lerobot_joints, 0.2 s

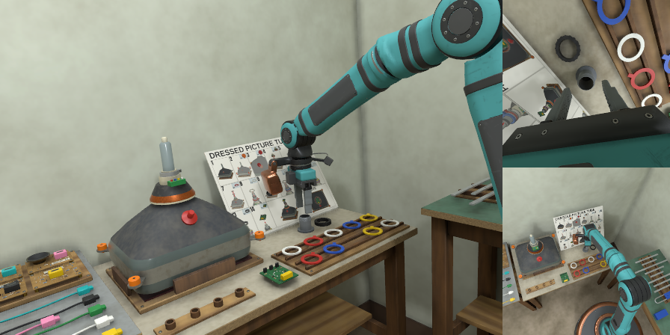R joints -6 11 107 0 62 -73, 724 67 71, 0 0 -100, -98 20 0, 57. Camera -206 680 433, 88 -43 -20, -45 -89 -10
{"j1.pos": -5.7, "j2.pos": 10.8, "j3.pos": 106.5, "j4.pos": 0.1, "j5.pos": 62.4, "j6.pos": -72.7, "grip.pos": 52}

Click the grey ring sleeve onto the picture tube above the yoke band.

{"j1.pos": -5.7, "j2.pos": 11.7, "j3.pos": 107.8, "j4.pos": 0.1, "j5.pos": 60.2, "j6.pos": -72.7, "grip.pos": 52}
